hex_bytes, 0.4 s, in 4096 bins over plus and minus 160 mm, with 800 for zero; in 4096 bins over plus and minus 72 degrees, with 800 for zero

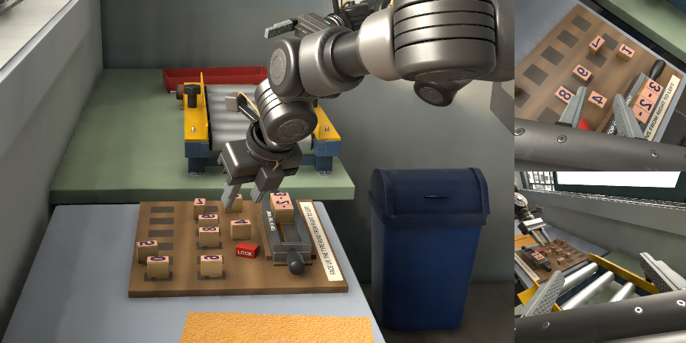R 75 292 1610, -71 13 -70, -70 -30 65, 110. L -13 441 1135, -27 81 51, 88 0 47, 40. Base. Camera 512, 1 33 94, 100 -2 0

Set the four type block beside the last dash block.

8008008008008008000007D97F0831717810949A32800800800
